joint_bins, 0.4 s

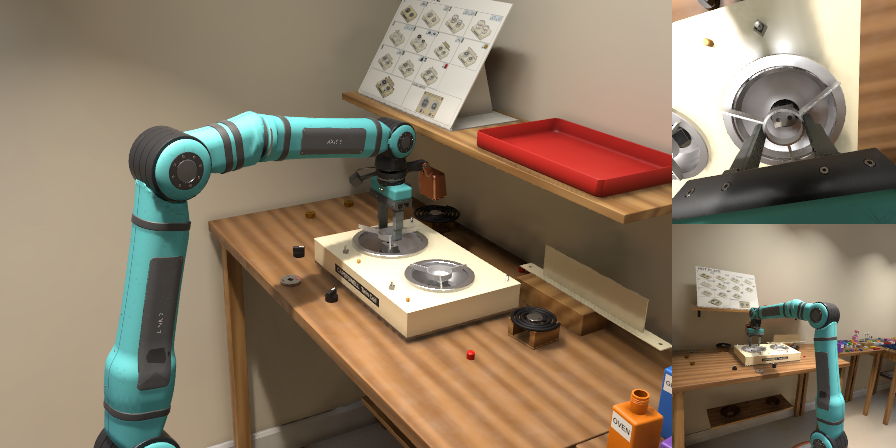R joints 7 8 93 0 79 12, 731 -78 102, 0 0 -100, 32 95 0, 53. Base. Camera -606 -1194 826, 67 64 -38, 69 -72 -1

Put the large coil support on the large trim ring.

128 129 131 128 124 128 99 128 128 128
